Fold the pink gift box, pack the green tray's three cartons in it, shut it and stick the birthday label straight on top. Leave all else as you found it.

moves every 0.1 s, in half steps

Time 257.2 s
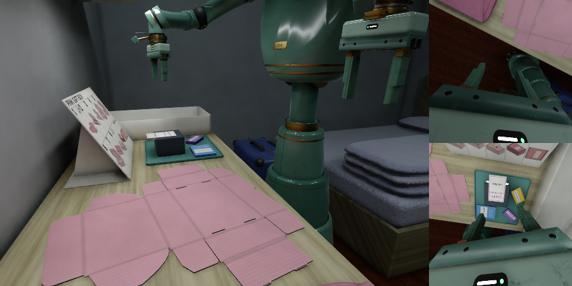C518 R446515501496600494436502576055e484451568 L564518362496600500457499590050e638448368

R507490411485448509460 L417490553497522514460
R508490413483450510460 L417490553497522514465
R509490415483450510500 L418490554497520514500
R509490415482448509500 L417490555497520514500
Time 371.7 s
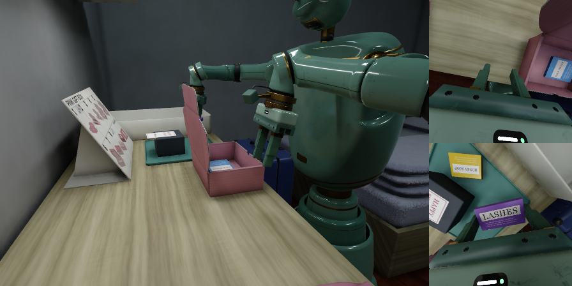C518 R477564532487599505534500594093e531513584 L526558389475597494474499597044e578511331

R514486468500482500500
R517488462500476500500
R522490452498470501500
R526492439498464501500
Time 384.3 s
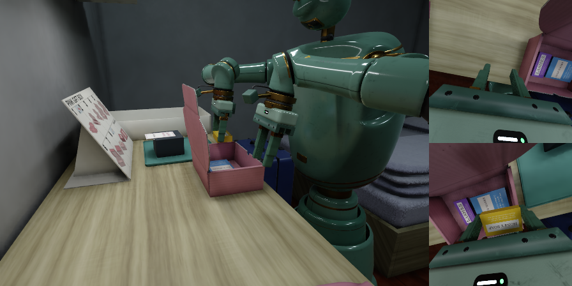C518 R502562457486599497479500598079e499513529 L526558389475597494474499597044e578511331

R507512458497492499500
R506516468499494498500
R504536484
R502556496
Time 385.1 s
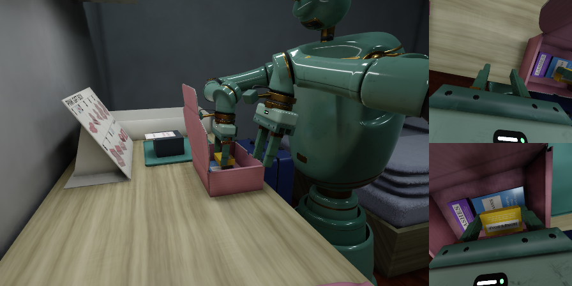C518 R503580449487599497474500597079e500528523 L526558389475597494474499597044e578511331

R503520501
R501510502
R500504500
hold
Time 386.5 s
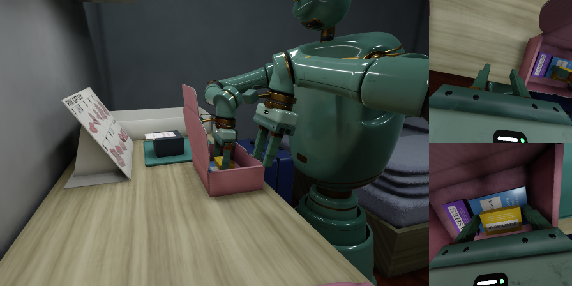C518 R503583450487599497474500597093e501530523 L526558389475597494474499597044e578511331

hold
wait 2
R500498500
R500478500
R500452500
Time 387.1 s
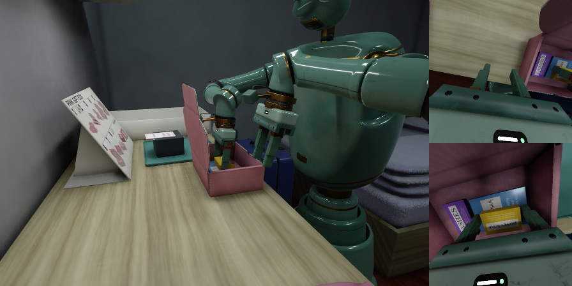C518 R503581449487599496474500597088e500528523 L526558389475597494474499597044e578511331

R501456502
R501482502
hold
hold
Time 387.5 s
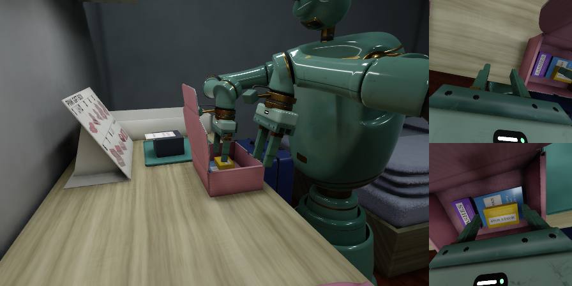C518 R503576450487599496474500597088e499524523 L526558389475597494474499597044e578511331

hold
R501492502e501484502 L501492502
R501480502499500503500e501454502 L501480502e502474503
R503466501e505430501 L503468501498500501500e508456505
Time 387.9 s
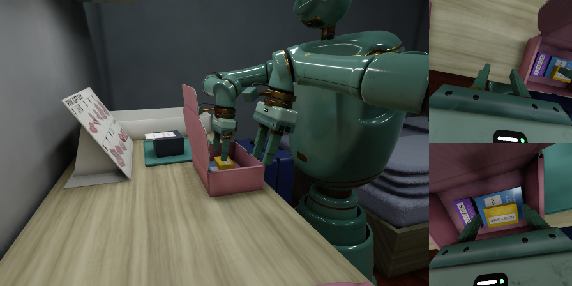C518 R503574450486599496474500597088e499519523 L526556389475597494474500597044e578508331

R503454501e510418501 L503454501e510446505
R500444500e512414500 L503446501e510440505
R500450500e512426500 L503450501e510446505
R502454499e512436500 L501452502e510450505
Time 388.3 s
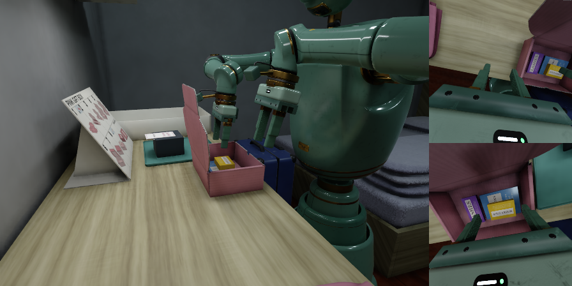C518 R503563450486599496474500597088e502501523 L527545389475597493474500597044e581496332

R503458501e512444500 L501458502e510456505
R500458500e513446502 L500460500e510456505
R500458500e513444502 L500458500e510454505
R500456500e512442500 L500456500e510452505
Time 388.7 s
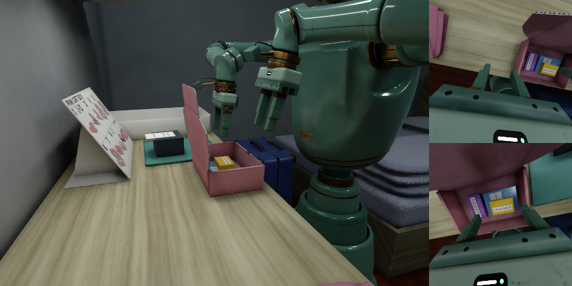C518 R503553450486599496474500597088e505489523 L527535389475597493474500597044e582486333

R500458500e512444500 L500458500e509454504
R501462502e512448500 L500460500e508456505
R498464501e512448500 L500464500e508454505
R500474500e511456498 L501474502e507462503
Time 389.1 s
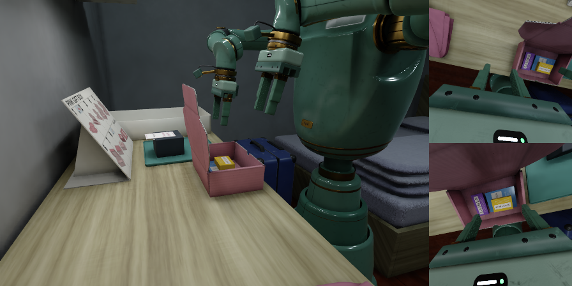C518 R503545450486599496474500597088e507477523 L526527389475597493474500597044e584475335

R500486500e505470497 L501486502e503478505
Re502488499
L499498498502500499500
hold
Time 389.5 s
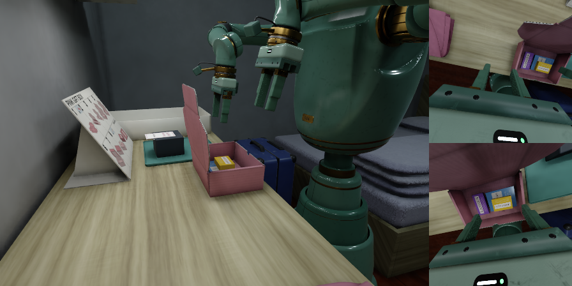C518 R503543450486599496474500597088e508473522 L526525389476597494474500597044e585473335

hold
R502496503500494500460 L502498503500504500500
R499488522497470499460 L498500508501528502500
R497480542494446501461 L495504515504554502500
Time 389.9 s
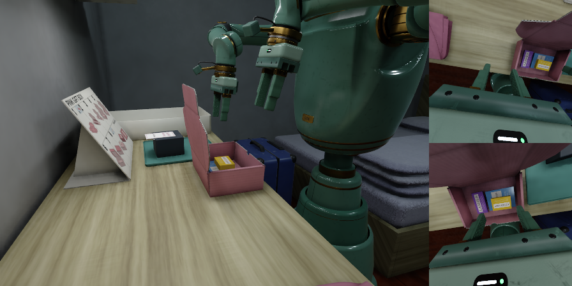C518 R503542451487599494464501593052e508473526 L526525390475597497483499599044e585474334

R494476548492434502500 L493504516503566501500
R487474548492432502500 L488504514503568501500
R478476544494434501500 L477504512504568500500
R467478539493434500500 L466504506504568500500
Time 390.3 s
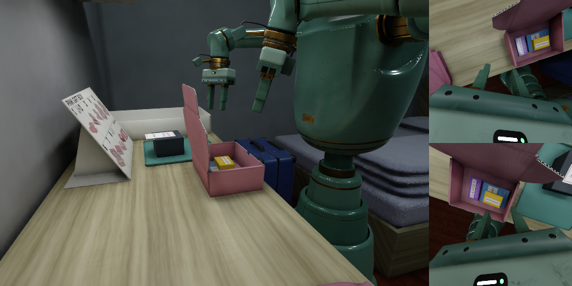C518 R500537462491598483423504564044e511477543 L523527393478597512534496594044e586479334

R455476537493432500500 L454504502503566501500
R443476537493430500500 L443504499503568501500
R429476534493432497500 L431504495502568499500
R420478530493432497500 L422504491502568499500
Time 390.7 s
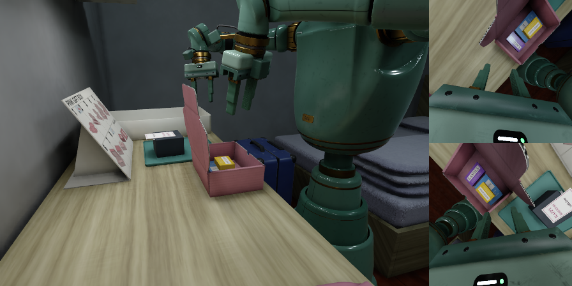C518 R487532470504597476402508517044e513480550 L510528393489596524576493564044e577483339

R414478529495434499500 L413504487502568499500
R420478525496440498500 L416502485501562497500
R450486514497462499500 L449500493500538500500
L485500498
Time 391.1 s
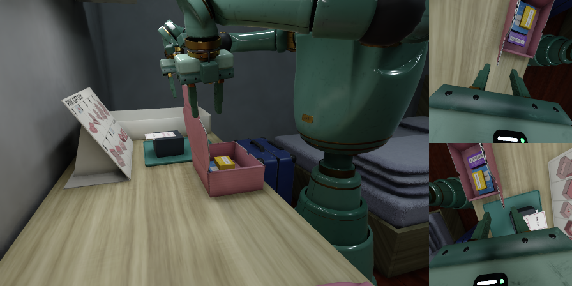C518 R471528475517596477404511475044e510481542 L494529391503596528596489526044e562484351

R502496499
hold
R500500500
hold
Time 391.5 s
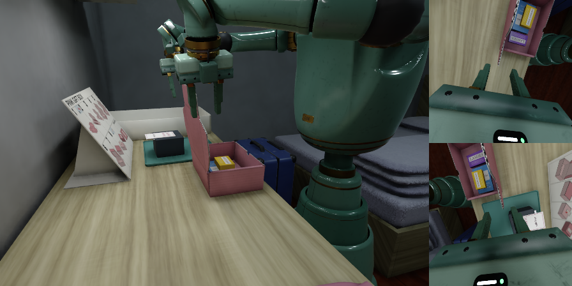C518 R471528475516596477404510474044e510481542 L494529391502596528596491526044e562484351

R503510498 L502508503498500501500
R506526491 L501526506
R506540487499500503500 L501540509499500503500
R504546488 L500546512
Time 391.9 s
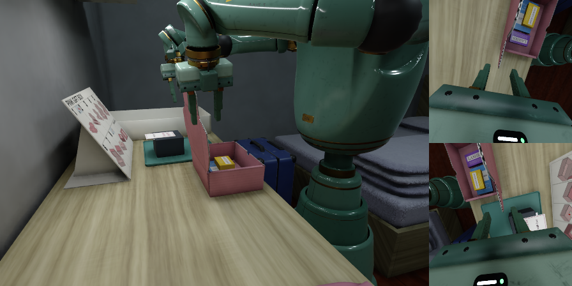C518 R472533474515596477404509474044e511484541 L494534392501596527596492526044e562487351

R508542490 L500544512
R509542492 L501542513
R508532493500500500460 L502532511500500500460
R502514496500500500460 L502514503500500500460
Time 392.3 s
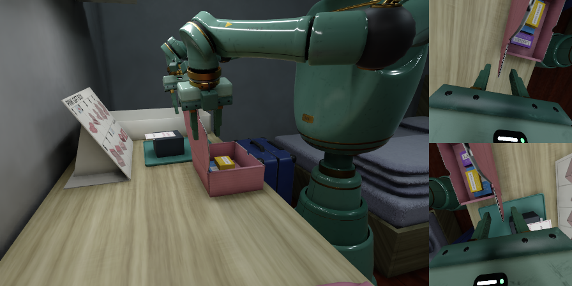C518 R473542471515596477404509474035e511489540 L494544395501596527596492526026e562492353

R502502499500500500465 L502502499500500500474
L502498499
hold
hold
hold
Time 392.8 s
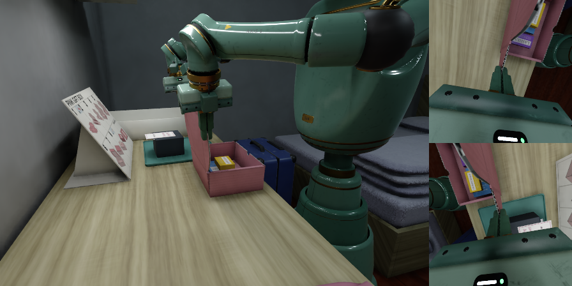C518 R473543471515596477404509474002e511489540 L494544395501596527596491526002e562493353

hold
R508498502501514502500 L507498503498484501500
R518498503504540502500 L516498507497460502500
R527496502504556502500 L526498512495444503500
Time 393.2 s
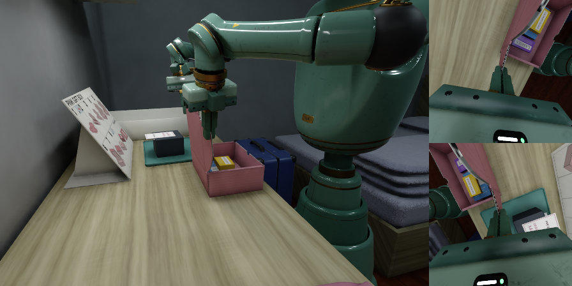C518 R475542472508597476400507494002e512488544 L497544395495597525589493545002e564492350

R532498502504562502500 L528498516495438503500
R534498498504562502500 L528500518497438502500
R535498495502562503500 L527500521496438505500
R535500495501562506500 L526502524497438507500
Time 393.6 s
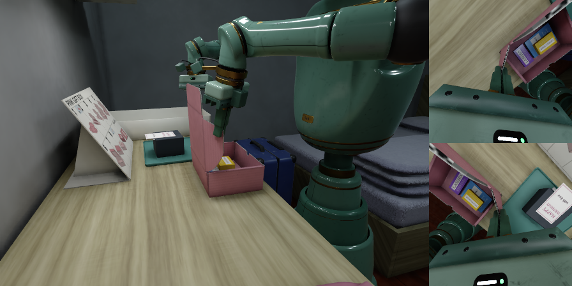C518 R482542471491597476409501541002e514486551 L502543400480597515558499581002e570490345

R535502493500562507500 L527504526498438508500
R536504490498562508500 L527506526499438510500
R536506490496560509500 L523508526500440512500
R535508488492560510500 L521510527499440514500
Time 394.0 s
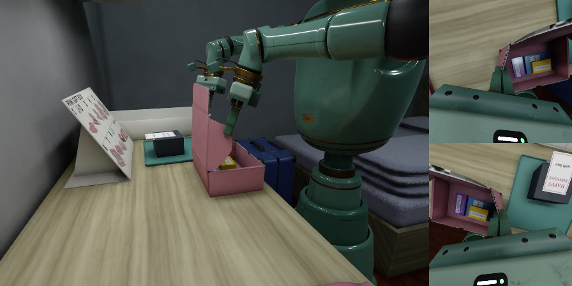C518 R490543469471594481437496578002e514484551 L507544406466594502515503599002e570489345

R532508487490560511500 L521512527501440518500
R532510487488560512500 L521514527504440519500
R531512486487560513500 L518514526505442520500
R528516492484546517500 L519518519503454524500
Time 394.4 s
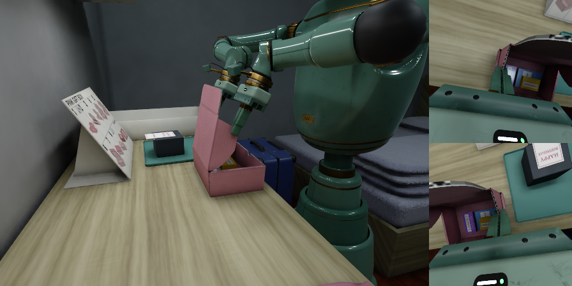C518 R497546465453588488477500597002e511484543 L512547412453587487471499596002e564491350

R527520502487522522500 L522524510498478527500
R527522509491508527500 L526526505493492527500
R525524511492504526500 L527528502492496529500
R522526510491504527500 L522530501492496529500
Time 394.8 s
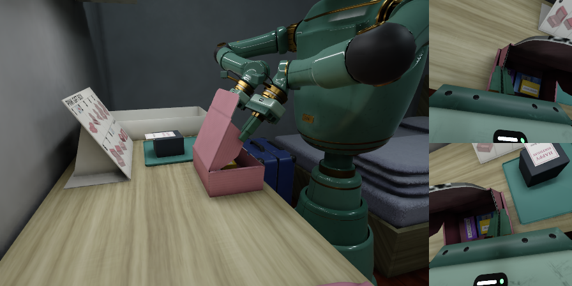C518 R502550466434574484480503598002e511492540 L517551414435573481468496595002e564498353

R520528509491502527500 L521532499492496529500
R519530507492502529500e521572499 L518534499490498530500
R517530508492502529500e530582507 L515536498492496529500e527568514
R517532508489502528500e537582510 L515536498492496529500e537574515
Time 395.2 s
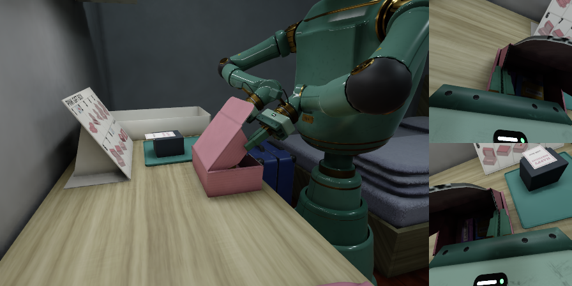C518 R506557467419555480479505598002e516507539 L520558415419554477469494595002e567511356

R516532507489502528500e540574511 L515536498492496529500e538568517
R513534506490502530500e542568507 L514538496490496530500e539562518
R511534507490502530500e541558506 L511538495492496529500e537556519
R509526506492500521500e532542506 L509530495493496523500e528542516
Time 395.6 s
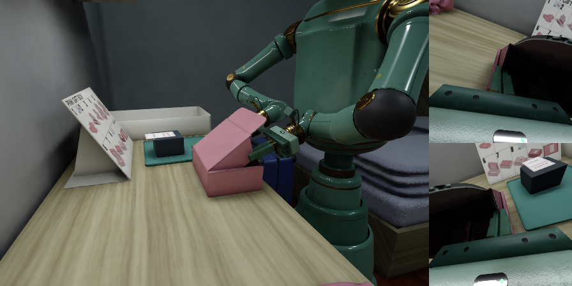C518 R508563467408533478478506597002e524521539 L523565416409532475471492595002e575524360

R506512506 L504518495e516522507
R503504505497502499500 L501508495
hold
hold
R500500500500500500500 L500500500500500500500
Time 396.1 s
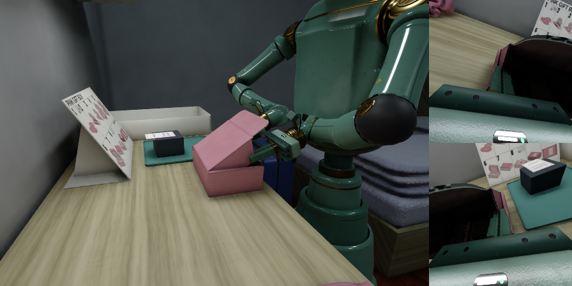C518 R509564468407531478479506597002e527524540 L523565416408530474471492595002e577526361

hold
hold
R501500502
R501500502500500500534 L500500500500500500534
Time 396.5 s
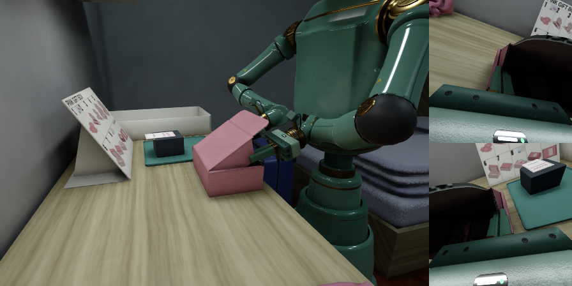C518 R509564468407531478479506598002e527525540 L523565416408530475471492595004e577526361

hold
hold
hold
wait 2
R502498499 L502498499
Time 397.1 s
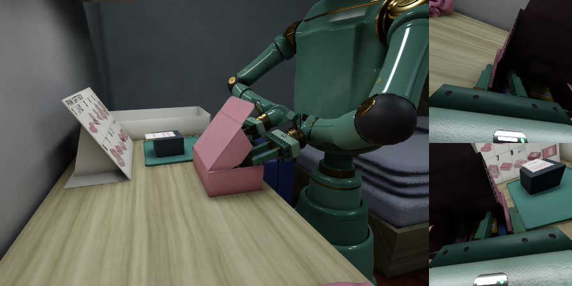C518 R509564468407531478479506598036e527525540 L523565416408530475471492595036e577526361

R515494505497494499500 L516496500499502498500
R532490511496486498500e507496531 L533494504499510498500e525502483
R543486513499482498500e511498538 L541490510500516500500e530502477
R544486515500482500464e511498538 L543488509500518500464e531498474
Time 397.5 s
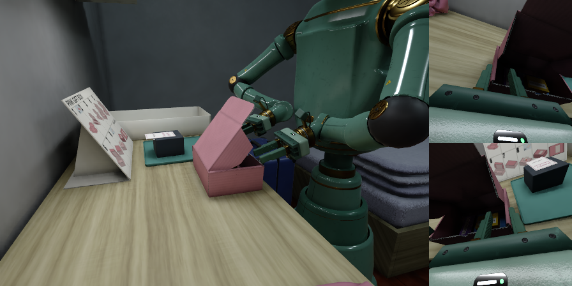C518 R516562470411532468469508595035e528524545 L530564418406531482479493598035e581527358

R511492538504486500500e509478560 L531492474498514497500e539476453
R473500568510490497500e508450591 L515498428495510491500e546446430
R451502581513492490500e511428603 L500500407492508484500e547422420
R443502576517494482500e506412590 L491500407494506475500e536408429
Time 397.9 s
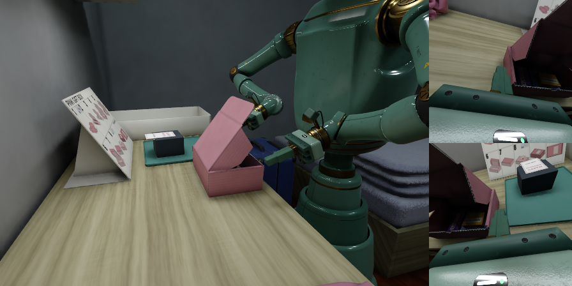C518 R510562484415539464462502592000e530514563 L533563402409539488487499599000e590516344

R438494552521496466500e488400557 L473492425500502462500e512400446
R435486523524498450500e472394527 L458486446506500447500e489396462
R447480504524502443500e465400500 L458478469509498438500e471402480
R462474500524506439500e464406482 L467472485512496434500e462410495
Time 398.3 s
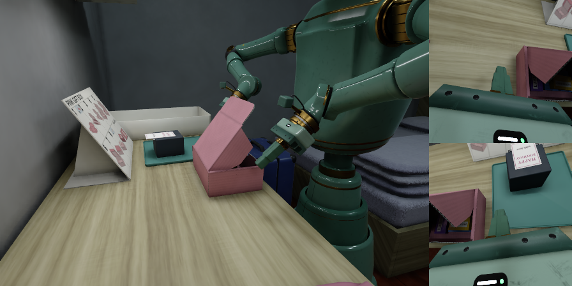C518 R497559489436573474462500592000e526492570 L524560391431572490486500599000e589494335

R475470497524506439500e464412468 L479470492511494437500e455418506
R482466494523508442500e464418456 L482468497511494437500
R493442485516508457500e472426458 L474476499505514450500
R505418478509508476500 L461490498500542469500
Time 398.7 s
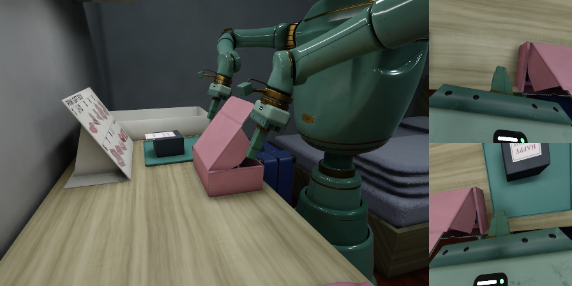C518 R495548487466593487467501594000e519475563 L519555390465594497493501600000e580478337

R513404476505508485500 L457496495497556480500
R513402476504508488500 L456498494497560483500
R513412467505508490500 L454500497495560484500
R511424453505508490500 L454500502493560485500
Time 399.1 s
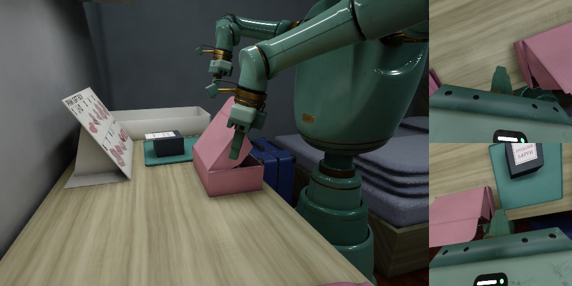C518 R498528480473596491473501596000e518460557 L508555390479598507538502593000e574476341

R512446432505504492500 L454502509493560488500
R513474413503502493500 L452504517494562490500
R511490402503500493500 L447506525492562491500
R510496400 L444506532491560494500
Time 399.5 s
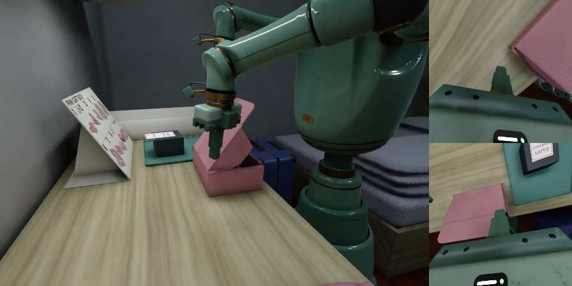C518 R500522461478597494474500596000e513453537 L497556394492599509576501565000e562479350

R511496402501500497500 L446506535492560495500
R513496406 L449504536492560498500
R509498434499500498500 L465504524495540499500
R503500475 L489502509497516499500
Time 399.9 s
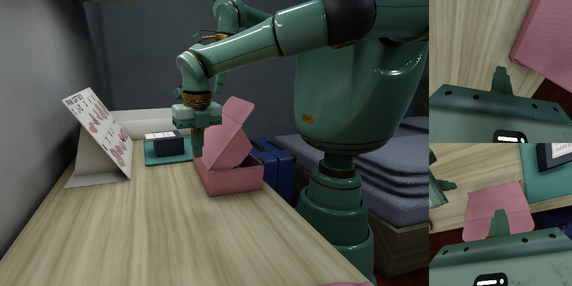C518 R502522444481598495474500597000e512452518 L488557400498600507594499535000e552483363

hold
hold
hold
hold
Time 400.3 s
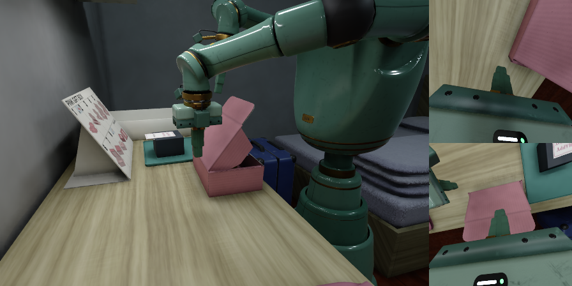C518 R502522444480598494474500597000e512452518 L488557400498600507594500534000e552483363

hold
R500500500 L500498500
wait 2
R536512509
R569526517500502500500
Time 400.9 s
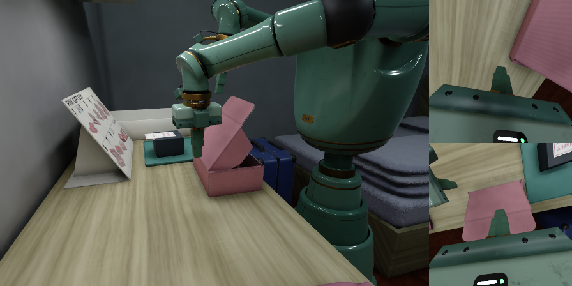C518 R504523445480598494474500597000e512452518 L488557400497600507594500534000e552483363

R577536519
R571544517500502500500 L499502505
R565554519 L489518535497502502500
R560562518 L478534567495506503500
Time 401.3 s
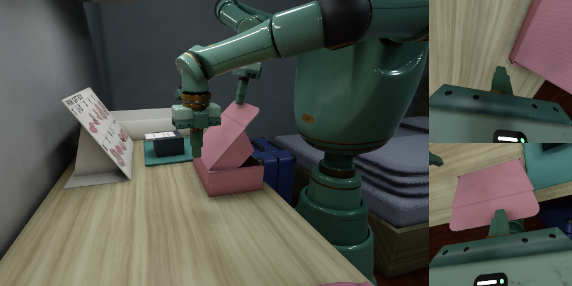C518 R520533449479598494476500597000e512453516 L487559403497600506594501534000e550484366

R554568516 L475540583494508501500
R548570513 L475540583492508502500
R541574510502500499500 L475542583493508504500e472526589
R534578510 L475544578493506504500e478528595
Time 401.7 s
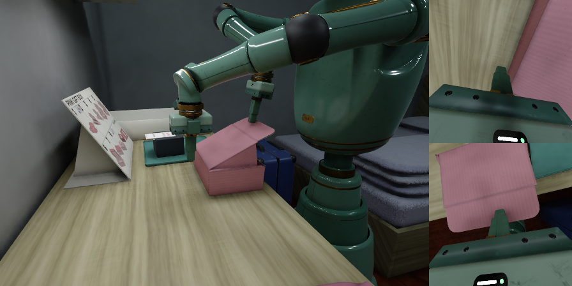C518 R530549451480598495476500597000e511461510 L482568422496600501596504528000e543491384

R527582507 L477558563491504512500e489536579
R520578506 L479568543490504522500e501538551
R511546503 L484556519489502535500e504520507
R504514500 L490536503490500541500e504502476
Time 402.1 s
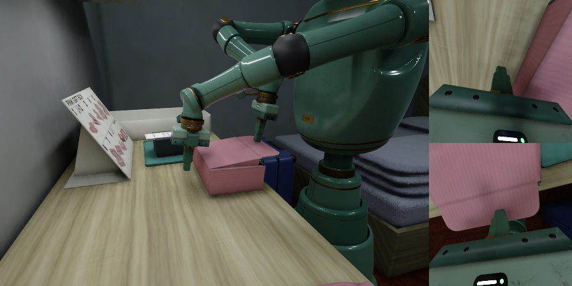C518 R535564452480598495476500597000e510473505 L477581432480598494595520524000e542498396

L502520499494502529500
L505510501
R501500502 L505508501
L505508501
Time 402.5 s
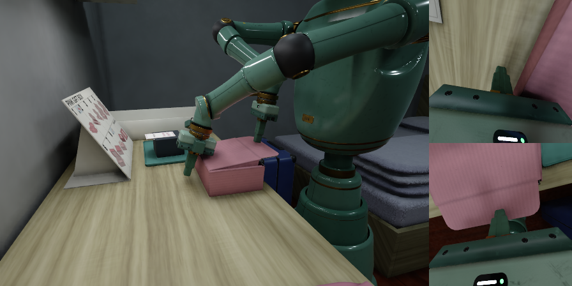C518 R535564452480598495476500597000e510473505 L477585432468594492592533523000e543498393

L505508501
L504508502
L503510501
L503512501
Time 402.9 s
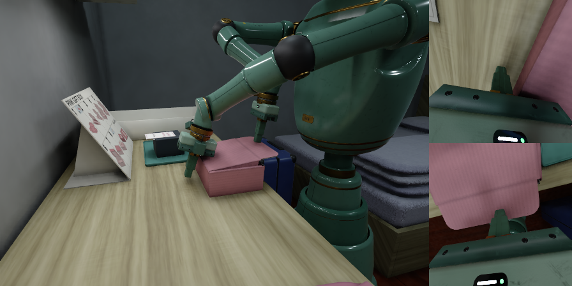C518 R535564452480598495476500597000e510473505 L478586432469595492592532523000e543499393

hold
L503508501
hold
hold
R503528501
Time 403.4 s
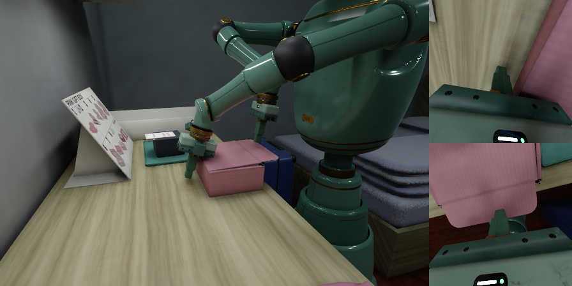C518 R535564452480598495476500597000e510473505 L478586432469595492592531523000e543499393

R505556501
R507564503
R505564501
R505572501e506572506
